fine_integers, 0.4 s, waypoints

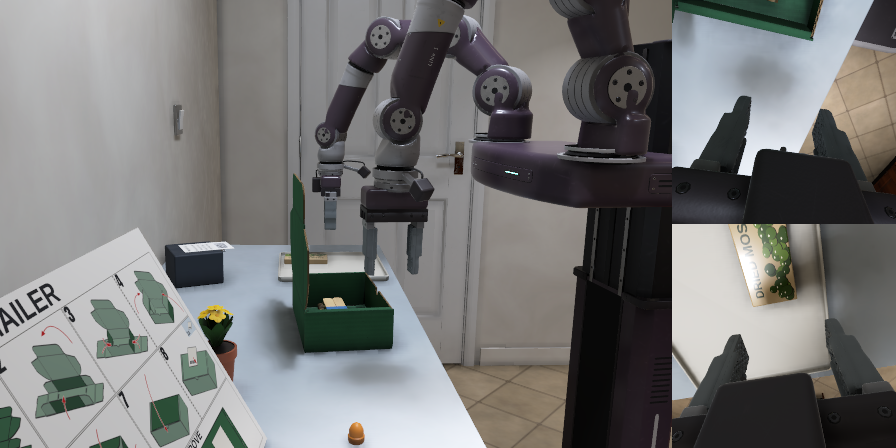R 385 -467 108, 0 -1 -100, -13 -99 1, 72. L 392 176 163, 1 0 -100, -100 0 -1, 58. Base. Camera 639 1087 413, -17 -97 -19, -99 17 1
38532,-46698,10756,31271,-2080,-19,7213,39245,17578,16259,-22219,22144,-118,5846,0,0,0

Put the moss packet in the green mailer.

44593,-46590,5443,31267,-2062,-17,6913,39274,17504,16262,-22210,22143,-106,5846,-6,7,1
